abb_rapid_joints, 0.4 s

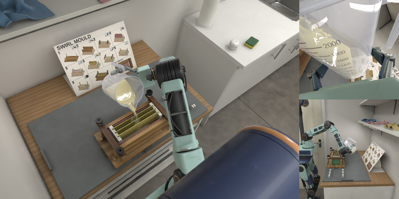R joints 19 59 -22 84 -95 -99 -24, 601 -59 191, 35 90 -24, 55 1 83, 127. Torso joints 447. Base. Camera -1 267 1052, 42 -39 -82, -60 -80 8
MoveAbsJ [19.2,59.0,-21.6,84.5,-94.7,-98.8,-24.0], vmax, fine, tool0;
g_MoveTo 126.7;
Set_torso [447.5];
Set_base [0.0,0.0,0.0];

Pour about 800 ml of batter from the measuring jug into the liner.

MoveAbsJ [18.2,59.7,-22.7,82.9,-96.1,-97.8,-17.2], vmax, fine, tool0;
g_MoveTo 117.6;
Set_base [0.0,-0.1,0.0];
